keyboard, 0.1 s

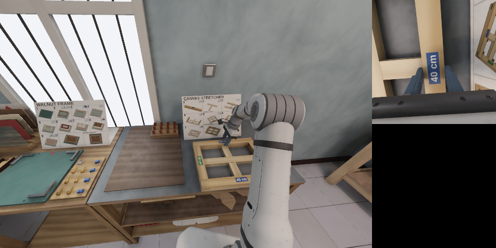R 254 577 582, -19 98 -3, -10 1 99, 40. Base. Camera 618, 0 60 80, 100 0 0

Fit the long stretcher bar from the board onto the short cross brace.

> z12
